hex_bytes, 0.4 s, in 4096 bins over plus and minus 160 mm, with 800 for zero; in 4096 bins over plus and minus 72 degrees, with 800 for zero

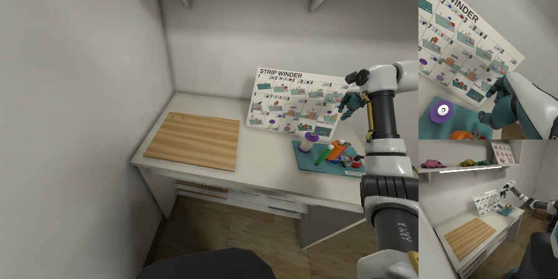R 519 384 509, 0 100 0, 29 0 96, 18, tips 15 23 125, 15 70 125, 6 43 74, -10 40 66, -21 39 59. Base. Head -8 43. Camera 598, 0 72 69, 100 0 0

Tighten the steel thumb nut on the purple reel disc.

done
